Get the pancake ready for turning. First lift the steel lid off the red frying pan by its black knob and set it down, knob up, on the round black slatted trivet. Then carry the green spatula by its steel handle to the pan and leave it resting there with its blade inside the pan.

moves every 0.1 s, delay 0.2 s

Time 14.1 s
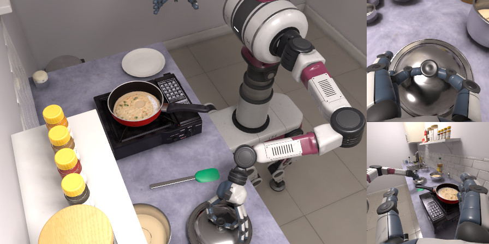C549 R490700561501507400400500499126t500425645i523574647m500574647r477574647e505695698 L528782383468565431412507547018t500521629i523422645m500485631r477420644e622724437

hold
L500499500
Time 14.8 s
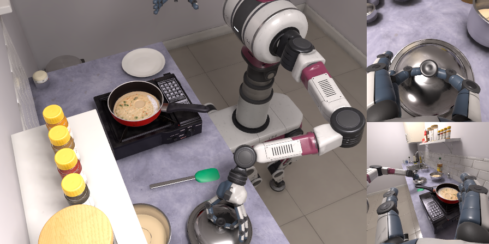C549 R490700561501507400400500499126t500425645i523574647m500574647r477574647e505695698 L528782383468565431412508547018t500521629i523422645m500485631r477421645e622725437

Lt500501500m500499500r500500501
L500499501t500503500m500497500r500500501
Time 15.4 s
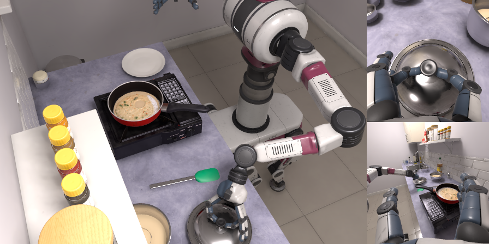C549 R490700561501507400400500499126t500425645i523574647m500574647r477574647e505695698 L528781384469565431412508547025t500524629i523422645m500482631r477420645e623724437

L503489507t500502500i500484490m500495500r500488492
L504478515i500489491r500489492
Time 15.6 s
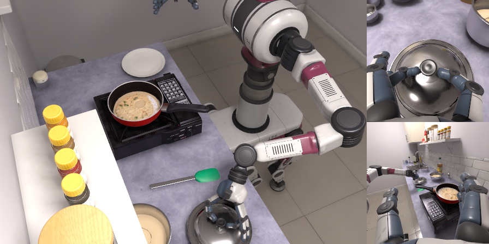C549 R490700561501507400400500499126t500425645i523574647m500574647r477574647e505695698 L528781384469565431412508547035t500528629i523414641m500475631r477413641e623724437

L499473524501501499500i500493494r500491493
L493475529502502497500i500495495r500493494
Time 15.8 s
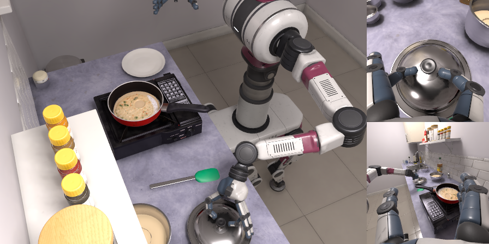C549 R490700561501507400400500499126t500425645i523574647m500574647r477574647e505695698 L529778386468565431412508547039t500530629i523404635m500473631r477406636e624724438

L489484524505505493500
L489493516509508489500i500498498r500497497
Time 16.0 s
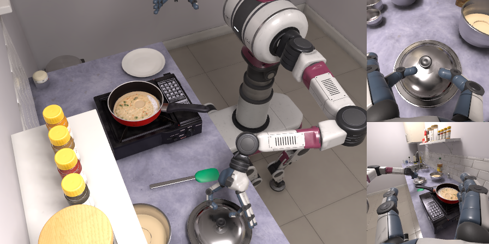C549 R490700561501507400400500499126t500425645i523574647m500574647r477574647e505695698 L528772392468565431413508548040t500530629i523400631m500472631r477400631e626724438

L489498511511509487500
L486499512511510487500
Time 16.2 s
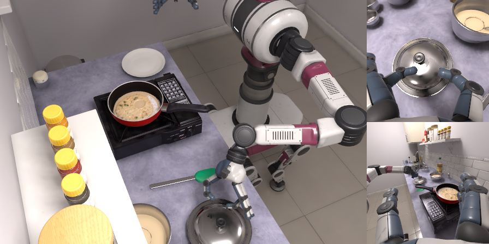C549 R490700561501507400400500499126t500425645i523574647m500574647r477574647e505695698 L526770396470570436415511552040t500530629i523399630m500472631r477400632e624723438

L483501514510510487500
L481502515510510487500
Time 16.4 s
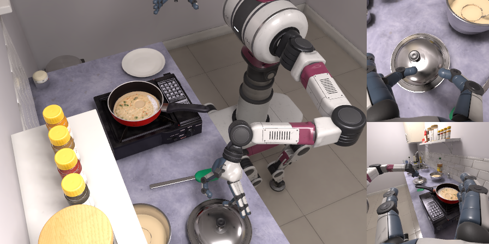C549 R490700561501507400400500499126t500425645i523574647m500574647r477574647e505695698 L524769399472578444420514559040t500530629i523398629m500472631r477400632e620722437

L480504516511509487500
L479504517511509487500
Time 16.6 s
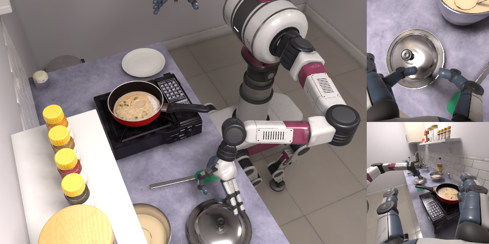C549 R490700561501507400400500499126t500425645i523574647m500574647r477574647e505695698 L520770402476584451426517566040t500530629i523398629m500472631r477400632e615720436

L479504517510510487500
L479503516510510487500
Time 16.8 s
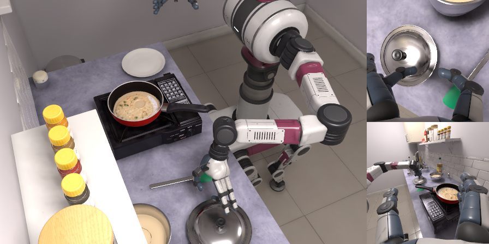C549 R490700561501507400400500499126t500425645i523574647m500574647r477574647e505695698 L516771405481590460433518572040t500530629i523398629m500472631r477400632e608718435

L480504516511510487500
L480504516511510487500
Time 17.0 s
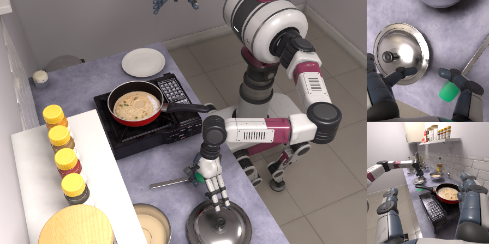C549 R490700561501507400400500499126t500425645i523574647m500574647r477574647e505695698 L512772409487594468440519578040t500530629i523398629m500472631r477400632e600716434

L481505515510509488500e459501506
L483505514510509488500e461502508
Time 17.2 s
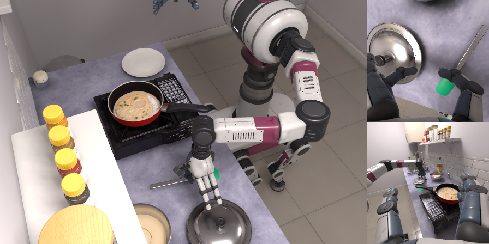C549 R490700561501507400400500499126t500425645i523574647m500574647r477574647e505695698 L507773413494597476448517583040t500530629i523398629m500472631r477400632e592714435

L485506512510510487500
L485506511510510488500
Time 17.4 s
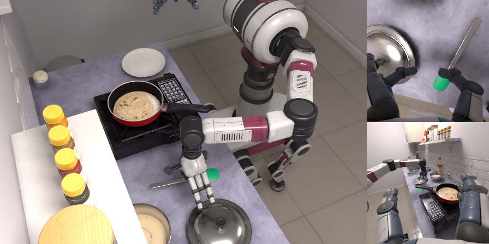C549 R490700561501507400400500499126t500425645i523574647m500574647r477574647e505695698 L504774416502599484455515588040t500530629i523398629m500472631r477400632e584714436

L483511515508508490500
L480517519506506492500
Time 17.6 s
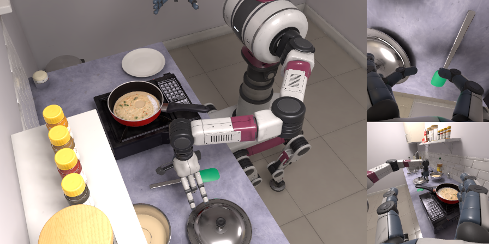C549 R490700561501507400400500499126t500425645i523574647m500574647r477574647e505695698 L501775419510599491463512592040t500530629i523398629m500472631r477400632e575714438

L481522519505505493500
L484523516505504494500
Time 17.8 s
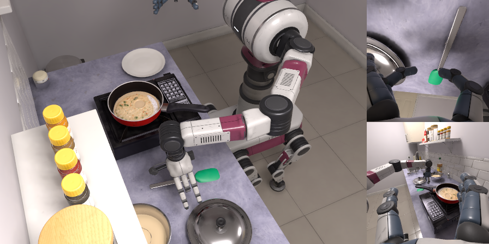C549 R490700561501507400400500499126t500425645i523574647m500574647r477574647e505695698 L497778422516599496469509595040t500530629i523398629m500472631r477400632e567715441

L489520511503503496500
L493515507502503497500
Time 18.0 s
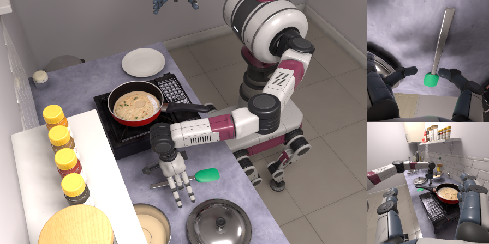C549 R490700561501507400400500499126t500425645i523574647m500574647r477574647e505695698 L493782426521598500472506596040t500530629i523398629m500472631r477400632e559717444

L497509503
L499503501
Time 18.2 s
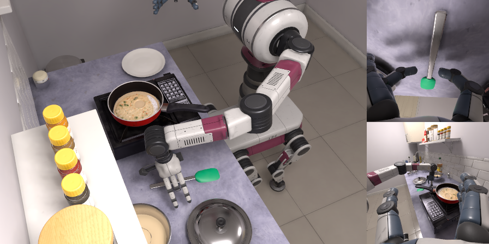C549 R490700561501507400400500499126t500425645i523574647m500574647r477574647e505695698 L491786428524597501475505597040t500530629i523398629m500472631r477400632e554720447

hold
hold
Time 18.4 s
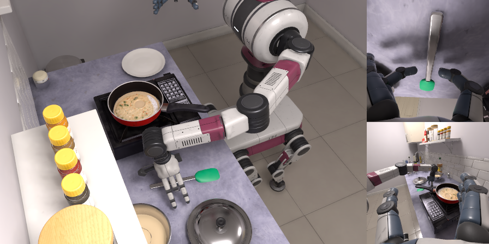C549 R490700561501507400400500499126t500425645i523574647m500574647r477574647e505695698 L491788429525597502476505597040t500530629i523398629m500472631r477400632e552721449

hold
Lt500499500m500501500r500497497
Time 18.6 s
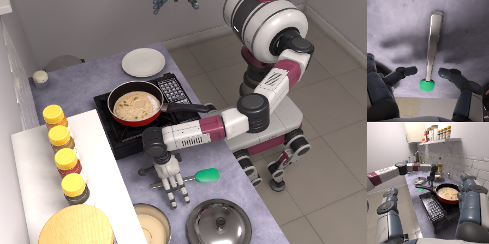C549 R490700561501507400400500499126t500425645i523574647m500574647r477574647e505695698 L491788429525597502476505597040t500530629i523398629m500472631r477400632e552721448

L500502500t500496499i500501501m500506498r500498498
L499504500t500498500i500499500m500502500r500497497
L499505500500499500500t500495498i500501502m500508497r500498498
L498505500t500499500i500499500m500499500
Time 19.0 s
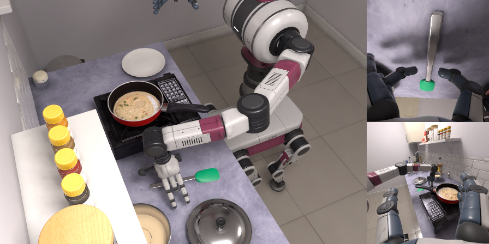C549 R490700561501507400400500499126t500425645i523574647m500574647r477574647e505695698 L491788429525597502476505597038t500529629i523398629m500473631r477401632e552721448

L499505500
L499505500500500501500t500501501
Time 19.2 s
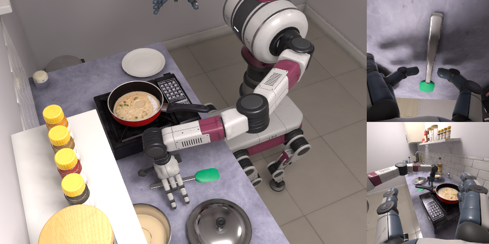C549 R490700561501507400400500499126t500425645i523574647m500574647r477574647e505695698 L490789429525597502475505597033t500527629i523397629m500476630r477401632e552722449

L500505500m500498501
L500505500r500497498
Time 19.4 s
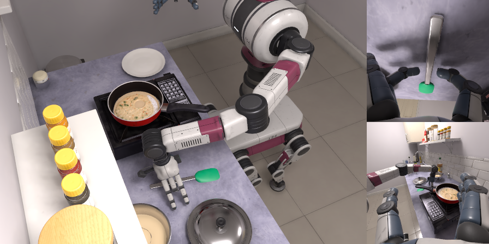C549 R490700561501507400400500499126t500425645i523574647m500574647r477574647e505695698 L490790429525597502475505597032t500526629i523398630m500476630r477402633e551722449

L500506500
L500506500r500496496
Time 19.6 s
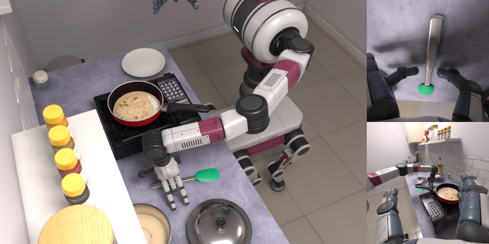C549 R490700561501507400400500499126t500425645i523574647m500574647r477574647e505695698 L490791429524597502475504597034t500527629i523397629m500475630r477402633e552723449

L500505500
L500505500
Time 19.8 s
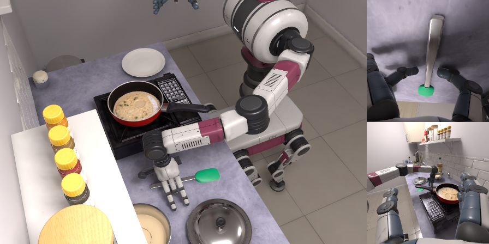C549 R490700561501507400400500499126t500425645i523574647m500574647r477574647e505695698 L490792429524597502475504597034t500527629i523397629m500474630r477400632e552723449

L500506500
L500500500
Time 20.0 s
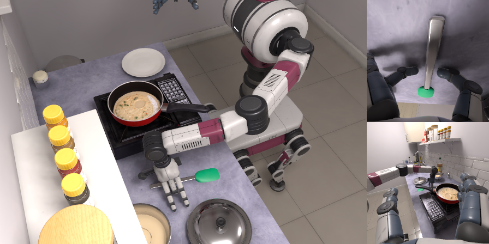C549 R490700561501507400400500499126t500425645i523574647m500574647r477574647e505695698 L490793429524597502475504597034t500527629i523397629m500474630r477399630e552724449

L500499499
Lt500502501
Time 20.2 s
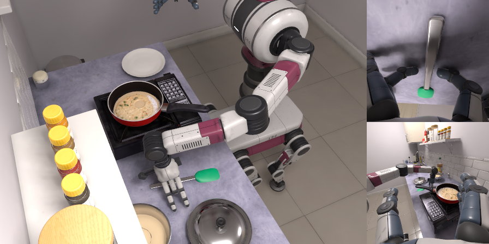C549 R490700562501507400400500499126t500425645i523574647m500574647r477574647e505695698 L490794429524597502475504597034t500526628i523397629m500474630r477398629e551724449

hold
hold
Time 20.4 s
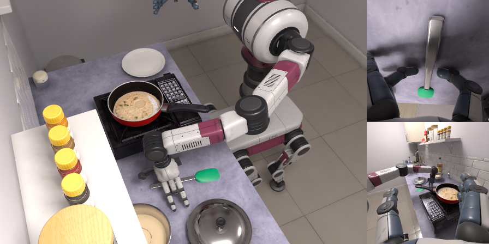C549 R490700561501507400400500499126t500425645i523574647m500574647r477574647e505695698 L490793429524597502475504597034t500526629i523397629m500474630r477398629e552724449

hold
Lt500495500m500505500
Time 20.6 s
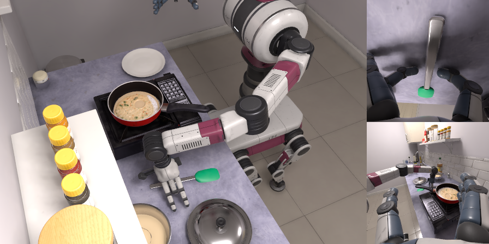C549 R490700561501507400400500499126t500425645i523574647m500574647r477574647e505695698 L490793429524597502475504597035t500527629i523397629m500474630r477398629e552724449

hold
Lm500505500
Lt500497500m500505500
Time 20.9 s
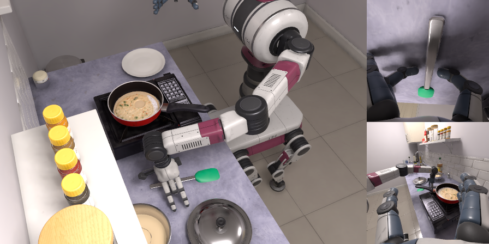C549 R490700561501507400400500499126t500425645i523574647m500574647r477574647e505695698 L490793429524597502475504597032t500526629i523397629m500476631r477398629e552724449

Lt500498500m500505500
Lt500498500m500505500
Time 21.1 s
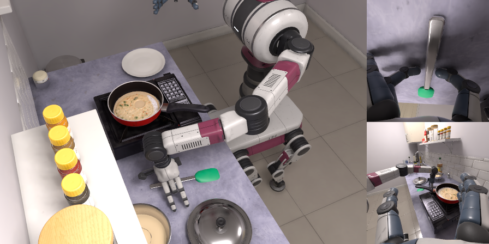C549 R490700561501507400400500499126t500425645i523574647m500574647r477574647e505695698 L490793429524597502475504597026t500523629i523397629m500479630r477398629e552724449

Lt500497500m500505500
Lt500496500m500505500
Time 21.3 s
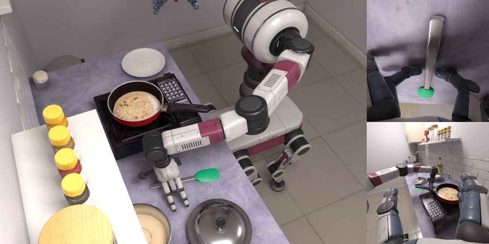C549 R490700561501507400400500499126t500425645i523574647m500574647r477574647e505695698 L490793429524597502475504597022t500522629i523397629m500482630r477398629e552724449

Lt500496500m500505500
Lt500496500m500505500
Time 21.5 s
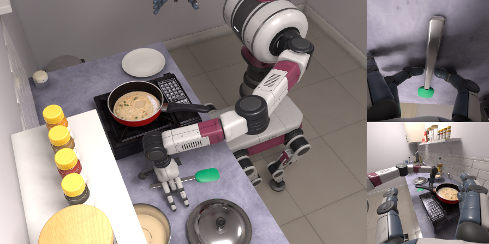C549 R490700561501507400400500499126t500425645i523574647m500574647r477574647e505695698 L490793429524597502475504597018t500521629i523397629m500485631r477398629e552724449

L500501500t500498499m500504498
L500502500t500491494i500504503m500516490r500503503
L500503500t500484489i500506505m500525480r500505505
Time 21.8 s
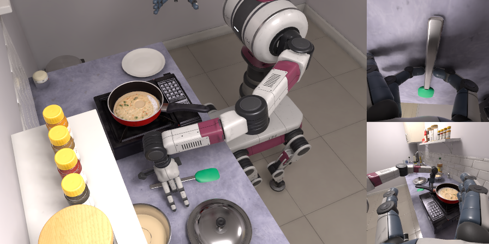C549 R490700561501507400400500499126t500425645i523574647m500574647r477574647e505695698 L490793429524597502475504597014t500519629i523397629m500487631r477398629e552724449

L500503500t500481487i500506505m500528477r500506505
L500503500t500480488i500506505m500529477r500506505
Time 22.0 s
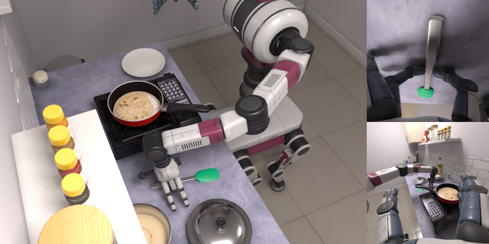C549 R490700561501507400400500499126t500425645i523574647m500574647r477574647e505695698 L490793429524597502475504597012t500518629i523398630m500488630r477398629e552724449

L500504500i500506505r500506505
Li500506505m500530477r500507505
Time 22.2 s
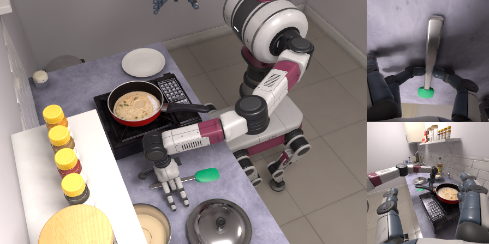C549 R490700562501507400400500499126t500425645i523574647m500574647r477574647e505695698 L490794429524597502475505597012t500518628i523400631m500488630r477401633e552724449

Li500506505
Lr500505504
